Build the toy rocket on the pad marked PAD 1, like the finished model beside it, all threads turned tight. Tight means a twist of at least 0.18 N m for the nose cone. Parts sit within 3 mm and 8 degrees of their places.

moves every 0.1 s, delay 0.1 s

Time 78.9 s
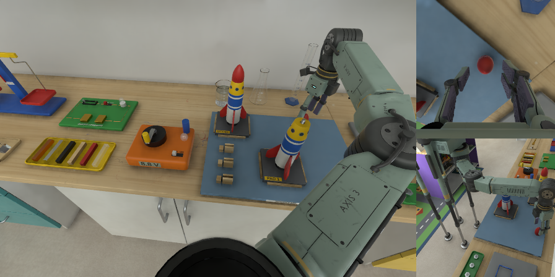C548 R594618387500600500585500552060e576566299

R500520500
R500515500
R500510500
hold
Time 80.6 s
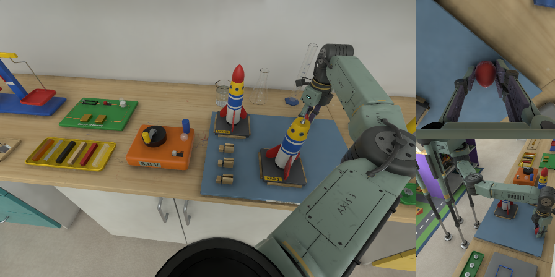C548 R594625387500600499585500552036e576569299

R493467490501483500500
R488463482500470500500
R484464475500460501500
R482466473499456501500
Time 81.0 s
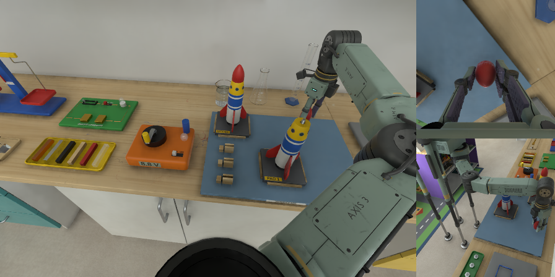C548 R590611382501600500566499575036e580561292

R482468472499455501500
R481468473499455501500
R482468473499455501500e505480477
R481467472499454501500e503476477
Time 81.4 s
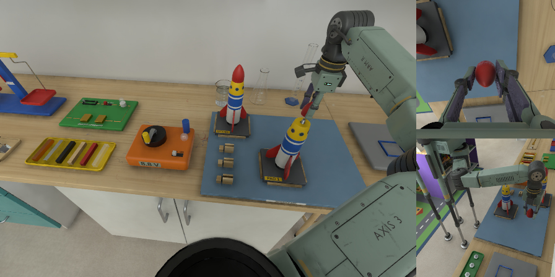C548 R582598371500600500509500600036e583555281

R482466472499455501500e503482479
R481466473499456501500
R481466472499455501500
R481468471499456501500e499481479
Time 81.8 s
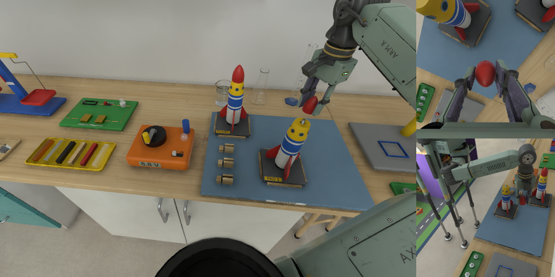C548 R575584360500600500448500585036e584549273

R480469470499455501500e499481477
R479470470500455501500e500488481
R480475471499456501500e503498486
R480479471499457501500
